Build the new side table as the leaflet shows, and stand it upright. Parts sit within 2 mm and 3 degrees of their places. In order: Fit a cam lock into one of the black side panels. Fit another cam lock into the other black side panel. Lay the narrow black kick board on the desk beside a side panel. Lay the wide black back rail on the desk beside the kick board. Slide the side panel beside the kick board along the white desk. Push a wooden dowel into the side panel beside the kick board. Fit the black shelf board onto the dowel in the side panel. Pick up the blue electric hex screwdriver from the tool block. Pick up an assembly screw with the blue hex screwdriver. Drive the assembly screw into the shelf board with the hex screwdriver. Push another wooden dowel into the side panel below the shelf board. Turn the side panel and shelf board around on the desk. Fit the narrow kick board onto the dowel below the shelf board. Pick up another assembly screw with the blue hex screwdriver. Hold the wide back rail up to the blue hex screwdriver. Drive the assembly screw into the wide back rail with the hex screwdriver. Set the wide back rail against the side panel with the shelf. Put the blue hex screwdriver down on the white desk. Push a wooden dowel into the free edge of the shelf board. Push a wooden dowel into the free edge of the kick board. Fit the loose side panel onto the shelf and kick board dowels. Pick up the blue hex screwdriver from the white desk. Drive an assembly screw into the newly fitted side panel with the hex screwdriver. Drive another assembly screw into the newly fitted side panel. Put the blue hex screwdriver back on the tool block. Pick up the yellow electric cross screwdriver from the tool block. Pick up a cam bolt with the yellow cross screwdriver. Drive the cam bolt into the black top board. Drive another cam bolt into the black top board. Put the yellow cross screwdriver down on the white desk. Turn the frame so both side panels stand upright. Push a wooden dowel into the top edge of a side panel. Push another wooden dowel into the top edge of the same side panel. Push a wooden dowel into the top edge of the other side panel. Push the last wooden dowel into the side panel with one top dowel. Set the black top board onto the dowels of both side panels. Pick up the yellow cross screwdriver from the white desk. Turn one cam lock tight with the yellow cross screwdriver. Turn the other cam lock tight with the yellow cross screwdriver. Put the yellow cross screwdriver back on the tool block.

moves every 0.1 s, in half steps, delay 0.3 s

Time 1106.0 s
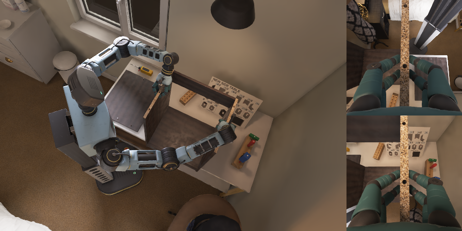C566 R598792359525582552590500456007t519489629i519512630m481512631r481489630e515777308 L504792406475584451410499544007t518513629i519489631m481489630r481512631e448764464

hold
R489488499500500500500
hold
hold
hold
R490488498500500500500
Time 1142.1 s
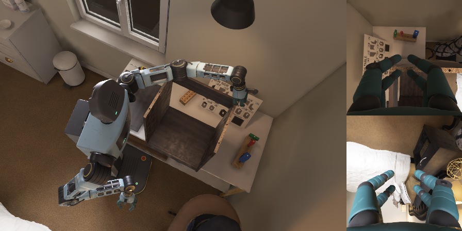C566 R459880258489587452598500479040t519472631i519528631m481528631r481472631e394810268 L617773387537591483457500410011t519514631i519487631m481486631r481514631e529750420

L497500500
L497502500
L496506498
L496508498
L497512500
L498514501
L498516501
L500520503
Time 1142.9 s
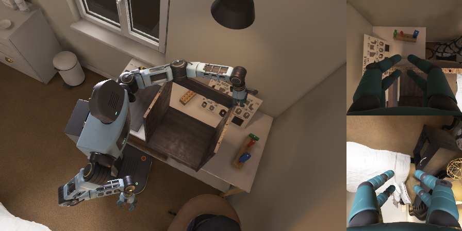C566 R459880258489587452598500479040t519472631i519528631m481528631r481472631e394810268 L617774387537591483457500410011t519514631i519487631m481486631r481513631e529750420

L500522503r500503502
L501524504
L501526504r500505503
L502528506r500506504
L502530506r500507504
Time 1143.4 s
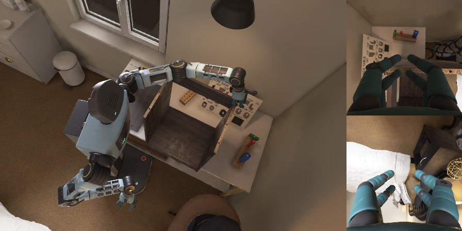C566 R459880257489587452598500479040t519472631i519528631m481528631r481472631e394810268 L617775386537591482457500410011t519514631i519487631m481486631r481511629e529751420

L504532507r500509505
L505534509r500511505
L505536509r500512506
L506540510r500514506
L506542510r500515507
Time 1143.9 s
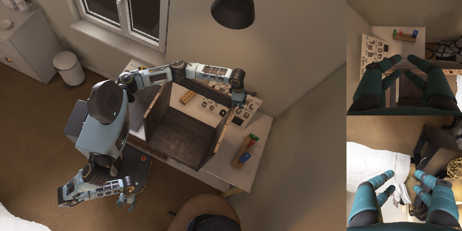C566 R459881257489587452598500479040t519472631i519528631m481528631r481472631e394810268 L616777386537591482456500410011t519514631i519487631m481486631r481508628e529752420

L506544510r500517507
L506546510r500519508
Lr500521508
L507542512r500523508
Lr500525509
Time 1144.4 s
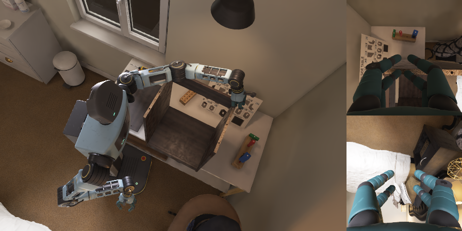C566 R458881257490587452598500479040t519472631i519528631m481528631r481472631e394810268 L616778385537591482456500410011t519514631i519487631m481486631r481507628e529753421

Lr500526509
Lr500528509
Lr500530509
Lr500530509
L507542512r500531508
L506544510r500532508
L506546510
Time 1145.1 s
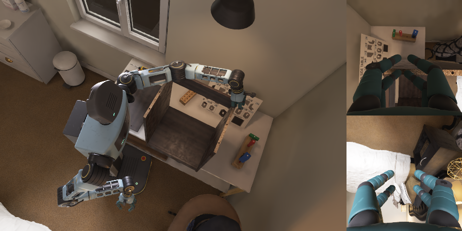C566 R458881257490587452598500479040t519472631i519528631m481528631r481472631e394810268 L616779385537591482456500410011t519514631i519487631m481486631r481507628e529754421

Lr500532507
Lr500533507
Lr500534507
hold
Lr500534508
L505544509r500534507
L505540509r500535507
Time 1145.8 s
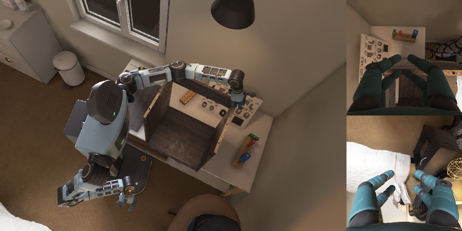C566 R458881257490587452598500479040t519472631i519528631m481528631r481472631e394810268 L616779386537591482456500410011t519514631i519487631m481486631r481509628e529754421

L505520509
L505498509
R503498503 L505476506
L501462502
L497460497r500499500
Lr500479497
L493488498r500476496
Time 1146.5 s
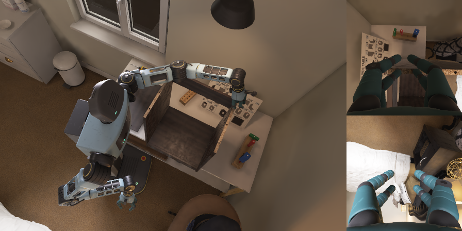C566 R459880258489587452598500479040t519472631i519528631m481528631r481472631e394810268 L617778387536592482457500410011t519514631i519487631m481486631r481528634e529753420

hold
hold
hold
Lr500498499
hold
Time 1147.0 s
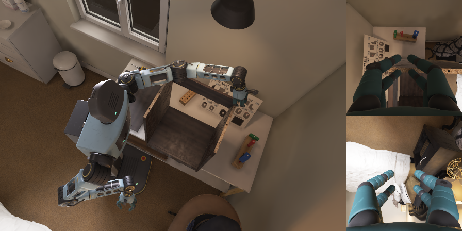C566 R459880258489587452598500479040t519472631i519528631m481528631r481472631e394809268 L617773387537591483457500410011t519514631i519487631m481486631r481517632e529750418

L496498498
hold
L497500500
hold
hold
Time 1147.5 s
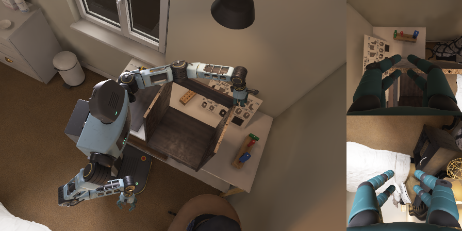C566 R459880258489587452598500479040t519472631i519528631m481528631r481472631e394809268 L617773387537591483457500410011t519514631i519487631m481486631r481514631e529750418

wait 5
L499500524500496500500e496494508
L503502550500492500500e493496519
L504504586499486498500e491500536
L503506610499482498500e489500546
L500508628499480498500e486506551
L497508636500478500500e484502550
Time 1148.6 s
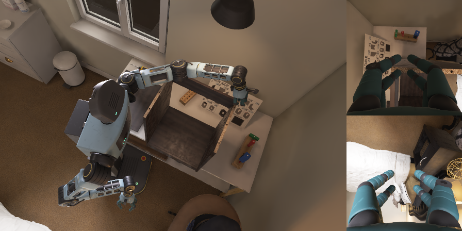C566 R459880258489587452598500479040t519472631i519528631m481528631r481472631e394810268 L618774390537591483458500409011t519514631i519487631m481486631r481514631e528750420

L492510640500478500500
L486510639500476500500
L481510639500476500500
L475510638500476500500
L469510638500476500500
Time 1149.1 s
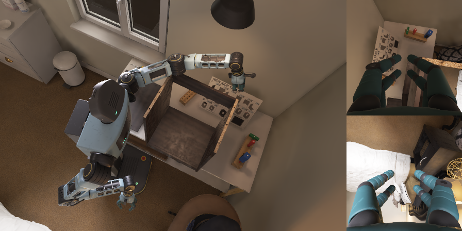C566 R459880258489587452598500479040t519472631i519528631m481528631r481472631e394810268 L618775414539591488471500404011t519514631i519487631m481486631r481514631e525750430

L465510636500476500500
L461510634501476502500
L456512631501476502500
L452510624501476502500
L452510614503478500500
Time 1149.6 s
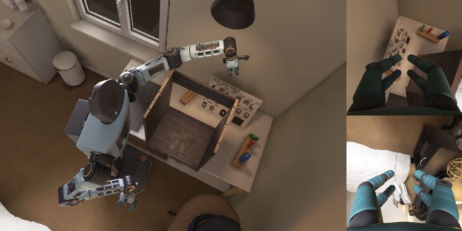C566 R459880258489587452598500479040t519472631i519528631m481528631r481472631e394810268 L614778443541591494487499401011t519514631i519487631m481486631r481514631e519752441

L456506594502482499500
L462506573502486499500
L475502542
L485500520
hold
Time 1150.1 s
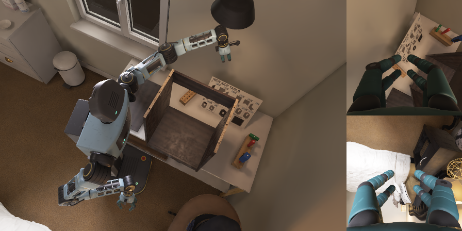C566 R459880258489587451598500479040t519472631i519528631m481528631r481472631e394810268 L605780469541591501503499400011t519514631i519487631m481486631r481514631e513754449

hold
L497498497
hold
hold
hold
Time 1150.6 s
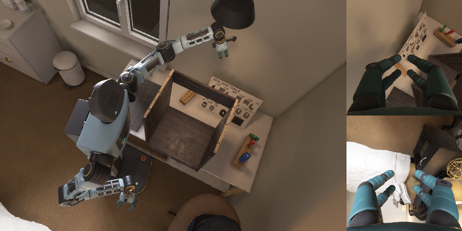C566 R459880258489587452598500479040t519472631i519528631m481528631r481472631e394810268 L603781474541591502507500400011t519514631i519487631m481486631r481514631e511754452

hold
L496496495
hold
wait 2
B500500501
B500500511
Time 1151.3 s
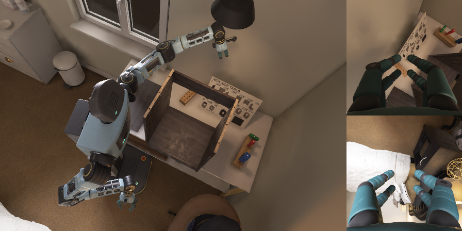C566 R459880258489587451598500479040t519472631i519528631m481528631r481472631e394810268 L603780474541591502507500400011t519514631i519487631m481486631r481514631e510754452

B499499528
B498499543
L496498501500500500500 B498498547
B499499537
B499499519
hold
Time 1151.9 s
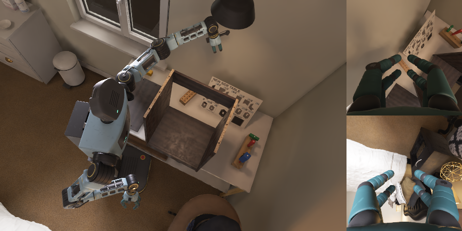C566 R466880260493587451599500487040t519472631i519528631m481528631r481472631e399810265 L591781488540591506515500401011t519514631i519487631m481486631r481514631e503754456

hold
hold
hold
hold
hold
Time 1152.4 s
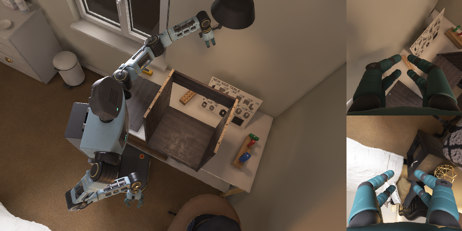C566 R470880262496587451600500492040t519472631i519528631m481528631r481472631e404810263 L583781495540591508520500402011t519514631i519486631m481486631r481514631e495754460

hold
hold
hold
hold
hold
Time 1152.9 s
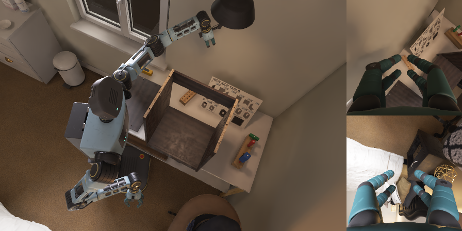C566 R470880262496587450600500492040t519472631i519528631m481528631r481472631e404810263 L583781496540591508520500402011t519514631i519486631m481486631r481514631e495754460

hold
R499502498 L496500498
R499508498e500508500 L497504497e502506499
R499516498e500516500 L497514497e502516499
R499526498e500526500 L497524497e502526499
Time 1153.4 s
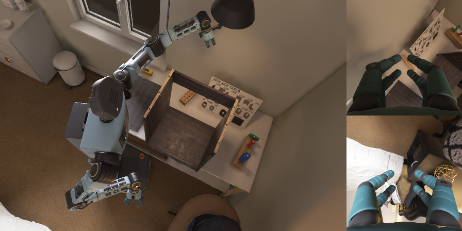C566 R470880262496587450600500492040t519472631i519528631m481528631r481472631e404810263 L583781495540591508520500402011t519514631i519486631m481486631r481514631e495754460

R497536497e500536500 L497534497e502536499
R497546497e500546500 L497542497e500546500
R499554498e500554500 L497552497e500552500
R497562500e501558502 L497560497e498560501
R497564500e501558502 L496562498e497560503
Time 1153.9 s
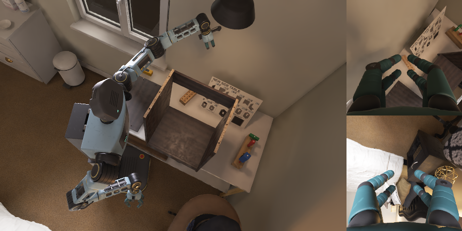C566 R470885262496587450600500492040t519472631i519528631m481528631r481472631e404813263 L583785495540591508520500402011t519514631i519486631m481486631r481514631e495758460

R499564498e501558502 L496562498e498560501
R499558498e501556502 L496556498e500556500
R499556498e500556500 L497554497e500556500
R497556497e500556500 L497552497e502556499
R497556497e500556500 L497554497e502556499
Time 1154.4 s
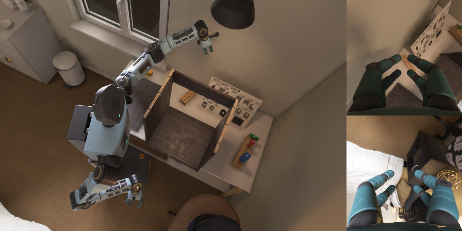C566 R470897262496587450600500492040t519472631i519528631m481528631r481472631e404824263 L583798495540591508520500402011t519514631i519486631m481486631r481514631e495770461

R499554498e500556500 L496552498e502554499
R499556498e500556500 L496552498e500554500
R497554500e500556500 L496550498e502554499
R497556500e500556500 L497554497e502556499
R499554498e500556500 L497552497e502556499
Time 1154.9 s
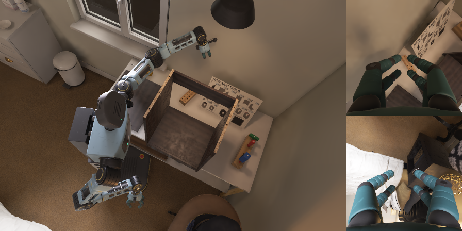C566 R470909262496587450600500492040t519472631i519528631m481528631r481472631e404836263 L583809495540591508520500402011t519514631i519486631m481486631r481514631e495781461

R499558498e500556500 L497556497e500556500
R499556498e500556500 L497552497e502556499
R499558498e500556500 L497554500e500556500
R499554498e500556500 L497552500e502554499
R499556498e500556500 L497554497e500556500
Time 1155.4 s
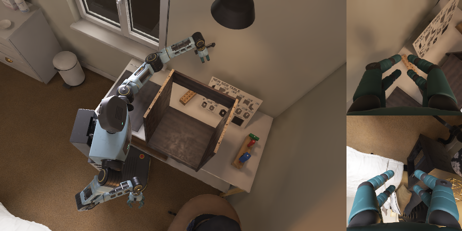C566 R470920262496587450600500492040t519472631i519528631m481528631r481472631e404847263 L583821495540591508520500402011t519514631i519486631m481486631r481514631e495792461

R499554498e500556500 L497552497e502556499
R499556498e500556500 L497552497e502556499
R499556498e500556500 L497554497e502556499
R499556498e500556500 L497554497e500556500
R497554500e500554500 L497552497e500554500
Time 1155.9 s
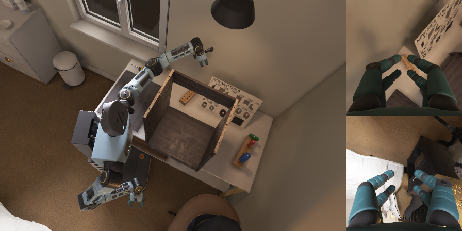C566 R470932262496587450600500492040t519472631i519528631m481528631r481472631e405859263 L583832495540591508520500402011t519514631i519486631m481486631r481514631e495804461

R497552500e500554500 L497550500e502552499
R497554500e500554500 L497550500e502554499
R499554498e500554500 L499552498e502554499
R499554498e500554500 L497552497e500554500
R499552498e500554500 L497552497e500554500
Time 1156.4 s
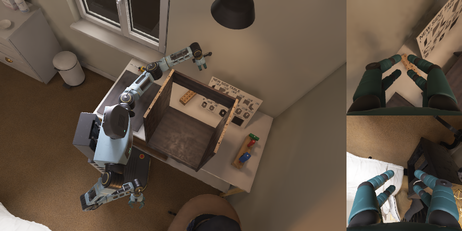C566 R470943262496587450600500492040t519472631i519528631m481528631r481472631e405870263 L583843495540591508520500402011t519514631i519486631m481486631r481514631e495815461

R499554498e500554500 L496550498e500554500
R499552498e500554500 L496548498e502552499
R499546498e499552498 L499542498e505548496
R499536498e497546497 L499534498e505542496
R499526498e497532497 L499522498e505530496
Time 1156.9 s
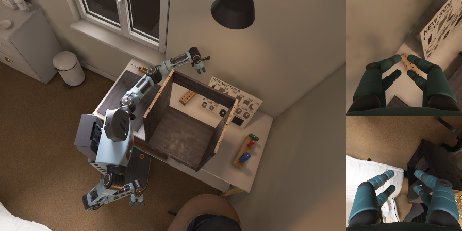C566 R470954262496587450600500492040t519472631i519528631m481528631r481472631e404881263 L583854495540591508520500402011t519514631i519486631m481486631r481514631e495826461

Re499518498 L497512497
hold
hold
hold
L496524498t500502500i500498500m500498500r500501500
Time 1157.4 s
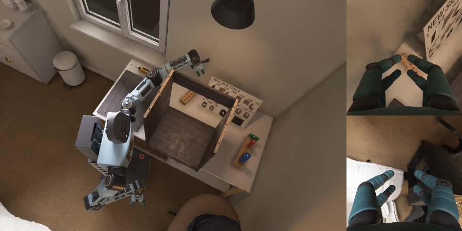C566 R470960262496587451600500492040t519472631i519528631m481528631r481472631e404889263 L583860495540591508520500402011t519514631i519486631m481486631r481514631e495834460

L493550498
L490586498t500501500m500499500
L487608497r500501500
L485626494
L485632494500500500500
L485628494
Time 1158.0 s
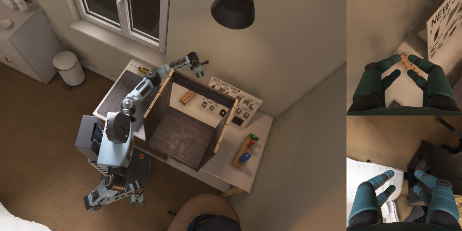C566 R470960262496587451600500492040t519472631i519528631m481528631r481472631e404890263 L583867495540591508520500402014t519516631i519485631m481484631r481515631e493838462

L486618496
L490596498
L497578497
L504562499
L507554499
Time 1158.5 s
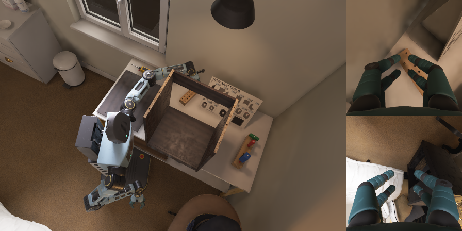C566 R470960262496587451600500492040t519472631i519528631m481528631r481472631e404890263 L581893495540591509520500402015t519515631i519485631m481484631r481515631e486846466

L506536500
hold
hold
hold
hold
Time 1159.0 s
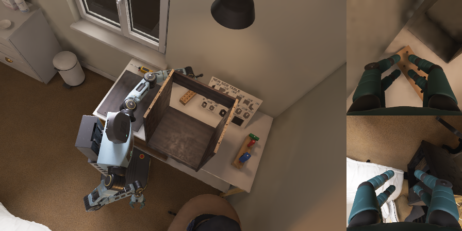C566 R470960262496587451600500492040t519472631i519528631m481528631r481472631e404890263 L581906495540591508520500402015t519515631i519485631m481484631r481516631e488850465

hold
L500498500
hold
hold
hold
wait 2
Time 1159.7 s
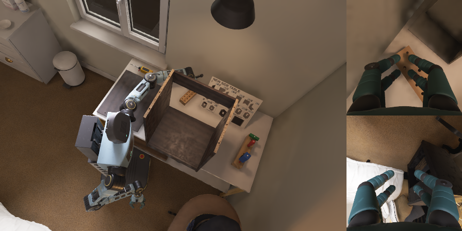C566 R470960262496587450600500492040t519472631i519528631m481528631r481472631e404890263 L582908495540591508520500402015t519515631i519485631m481484631r481516631e488851464

hold
L499496498
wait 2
L500502497
L503506497
L504510499e510500494
L507510499e511500491
L506508500e512500493
L504510499e510500494
L502510499e506502495
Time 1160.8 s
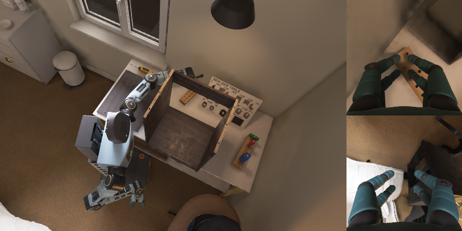C566 R470960262496587450600500492040t519472631i519528631m481528631r481472631e404890263 L582909495540591508520500402015t519515631i519485631m481484631r481516631e489851464

L499510498
L499510498
L497510500
L499510498
L497510500
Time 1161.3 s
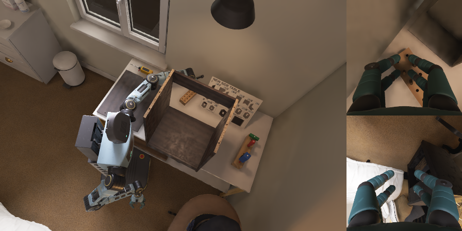C566 R470960262496587450600500492040t519472631i519528631m481528631r481472631e404890263 L584911495540591508520500402015t519515631i519485631m481484631r481516631e491851462

L499498498
hold
hold
hold
hold
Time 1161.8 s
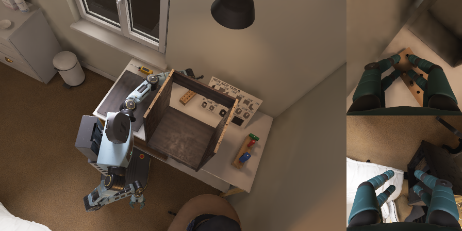C566 R470960262496587451600500492040t519472631i519528631m481528631r481472631e404890263 L584913495540591508520500402015t519515631i519485631m481485631r481515631e492852462

hold
Lt500497500i500503500m500501501r500498501
Lt500495500i500505500m500504501r500496501
Lt500495500i500505500m500505500r500495500
Lt500495500i500506500m500506500r500494500
Lt500495500i500506500m500506500r500494500
Lt500495500i500506500m500506500r500494500
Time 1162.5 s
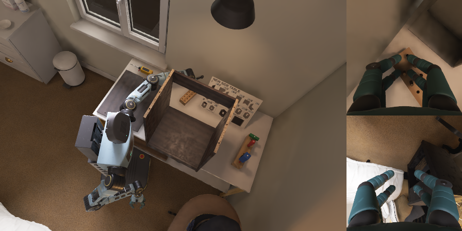C566 R470960262496587451600500492040t519472631i519528631m481528631r481472631e404890263 L584913495540591508520500402008t519512631i519488631m481486632r481514632e491852462

Lt500498499i500503498m500504498r500496498
Lt500495497i500508496m500510495r500489495
Lt500498498i500505497m500507496r500493496
Lt500499499i500503498m500505497r500495497
hold
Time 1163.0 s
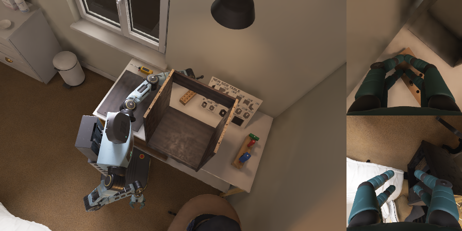C566 R470960262496587451600500492040t519472631i519528631m481528631r481472631e404890263 L584913495540591508520500402000t519507631i519493631m481490632r481510632e491852462

Lm500505498r500495498
hold
hold
hold
L496496498
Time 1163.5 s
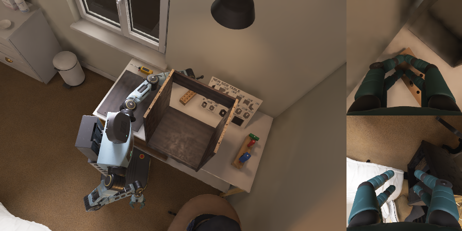C566 R470960262496587450600500492040t519472631i519528631m481528631r481472631e404890263 L584913495540591508520500402000t519507630i519494630m481491631r481510631e492852462

L496490498
L497486500
L497480500
L499476498
L499470498
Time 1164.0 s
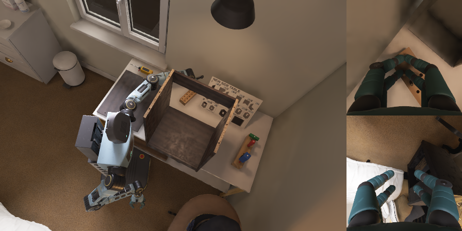C566 R470960262496587450600500492040t519472631i519528631m481528631r481472631e404890263 L583912495540591508520500402000t519507630i519494630m481491631r481510631e491852462

L499466498i500503499r500497499
L497464497
L497464497
L499474498t500498499
L497484500
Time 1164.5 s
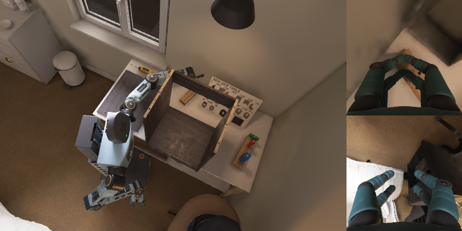C566 R470960262496587450600500492040t519472631i519528631m481528631r481472631e404890263 L583907495540591508520500402000t519507630i519494630m481494630r481507630e491850463

hold
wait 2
L499500498t500499500i500502499m500501499r500498499
L499506498t500503500i500498500m500497500r500502500
L499510498t500507501i500493501m500493501r500507501
L499512498t500508501i500491501m500492501r500508501
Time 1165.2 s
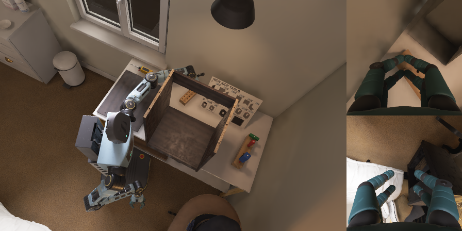C566 R470960262496587450600500492040t519472631i519528631m481528631r481472631e404890263 L583904495540591508520500402000t519507630i519494630m481494630r481507630e490849464

L497512500
L496512498i500496500
L496512498
L497512497
L499512498
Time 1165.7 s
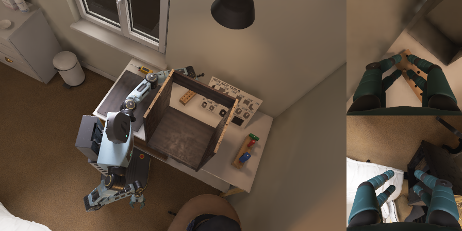C566 R470960262496587450600500492040t519472631i519528631m481528631r481472631e404890263 L583906495540591508520500402013t519515631i519486631m481486631r481514631e490849463

L499514498
L499512498
L499512498
L499510498
L499510498
